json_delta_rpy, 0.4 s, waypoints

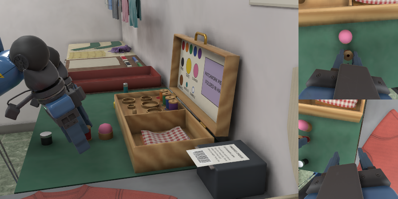R 413 -333 853, 32 12 -94, 34 -94 0, 60. L 428 -124 800, 39 -10 -91, -26 -97 0, 29. Base. Camera 453 -1056 1177, 17 94 -31, 98 -19 -3

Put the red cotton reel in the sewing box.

{"right": {"position": {"x": 0.1, "y": -0.1, "z": 0.0}, "rotation": {"roll": -0.4, "pitch": 0.1, "yaw": 0.0}}, "left": {"position": {"x": 1.8, "y": 0.5, "z": 45.5}, "grip": 0.00}, "base": {"forward": 0.2, "left": -0.4, "turn_left": 0.0}}
